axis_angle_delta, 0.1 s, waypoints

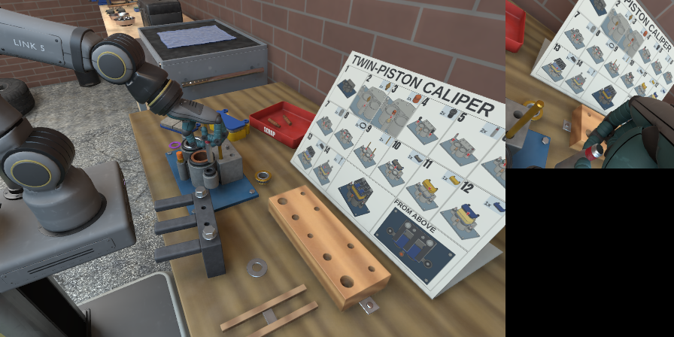R 373 -159 145, 6 -1 -100, 90 -44 6, 3, tips 14 27 91, 16 46 92, 5 37 53. Base. Camera 252 -620 457, 33 72 -62, 90 -44 -3

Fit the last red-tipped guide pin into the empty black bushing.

position: -0.3 0.8 -1.9; rotation: 0.42 0.31 0.85 0.7; gripper: 0.0; thumb: 0.1 1.0 -0.4; index: 0.2 -1.0 -0.6; middle: 0.0 0.0 0.0
base: 0.0 0.0 0.1
